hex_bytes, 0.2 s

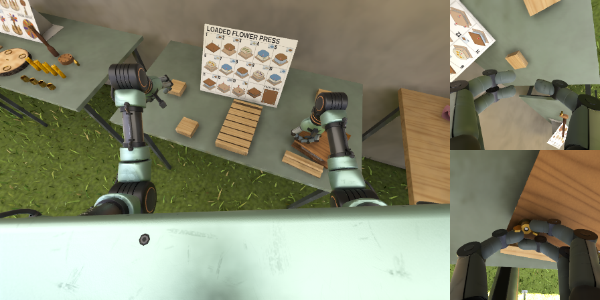R 335 681 388, 0 100 1, 98 0 -21, 0, tips 0 -10 130, 12 14 133, -12 -2 127. L -251 526 509, -1 82 58, -80 34 -50, 24, tips 0 22 129, 12 -20 131, -12 -20 130. Base. Camera 742, 0 89 45, 100 0 0

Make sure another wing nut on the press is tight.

7B88177FF803802762FFA800800800800800800800800800800800800800800800CDF800800800800800800800800800800800800
